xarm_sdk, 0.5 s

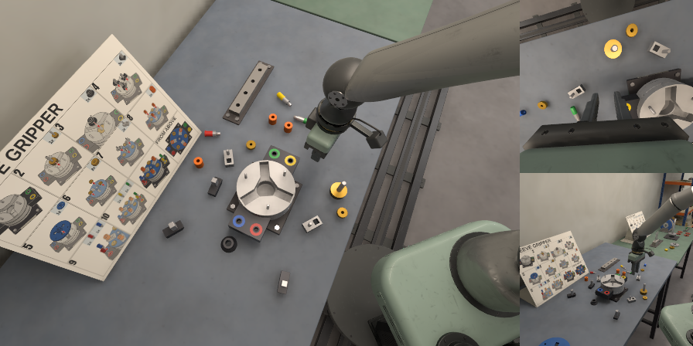R 398 228 100, 0 0 -100, -59 81 0, 28. Base. Camera 155 464 686, 37 -14 -92, -34 -94 1
arm.set_servo_cartesian([397.6, 228.1, 99.8, -179.9, -0.2, -144.0])
arm.set_gripper_position(214)
base.move(0.0, 0.0, 0.0)

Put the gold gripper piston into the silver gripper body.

arm.set_servo_cartesian([318.5, 198.2, 97.4, -179.9, -0.1, -144.0])
base.move(0.1, 0.0, 0.0)
